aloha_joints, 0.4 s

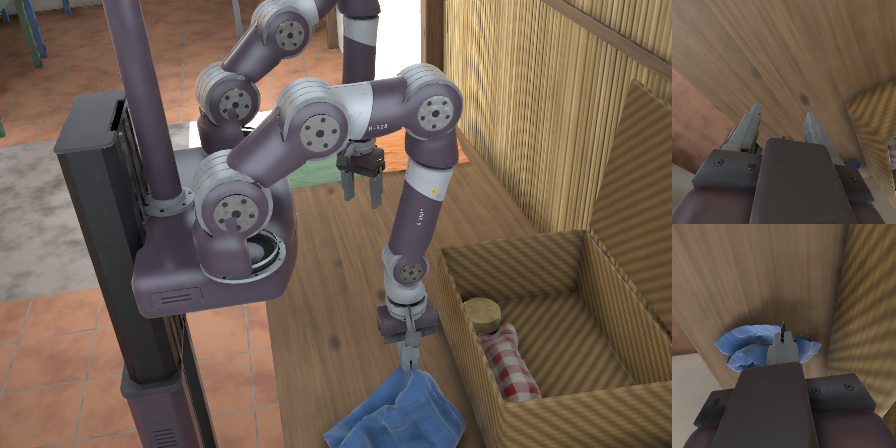R joints -5 53 25 116 1 -15 -90, 317 -169 116, 1 0 -100, 100 7 1, 2. L joints 15 49 -4 141 -2 -5 34, 316 255 210, -1 -1 -100, 72 -69 0, 61. Torso joints 893. Base. Camera 120 -1064 1011, 8 83 -54, 99 -15 -8
[0.257, 0.859, -0.071, 2.455, -0.038, -0.093, 0.590, 0.65, -0.080, 0.924, 0.441, 2.033, 0.015, -0.265, -1.577, 0.03, 0.893, 0.000, 0.000, 0.000]

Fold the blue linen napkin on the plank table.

[0.257, 0.859, -0.071, 2.456, -0.039, -0.094, 0.591, 0.65, -0.161, 0.749, 0.419, 2.168, 0.014, -0.200, -1.495, 0.06, 0.893, 0.000, 0.000, 0.000]
